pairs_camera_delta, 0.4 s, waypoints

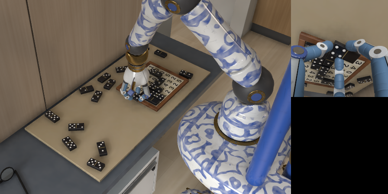R -34 -6 1377, -3 65 76, -75 -51 41, 27, tips 0 -21 146, 18 10 147, -20 11 146. Base. Camera 995, 5 -73 -68

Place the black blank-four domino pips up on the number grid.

position x=+23 y=-41 z=+46 rotation rx=+1.2 ry=+30.3 rz=+25.8 grip=-14 thumb thumb_x=+0 thumb_y=+3 thumb_z=-1 index index_x=-6 index_y=-3 index_z=-3 middle middle_x=+6 middle_y=-3 middle_z=-2
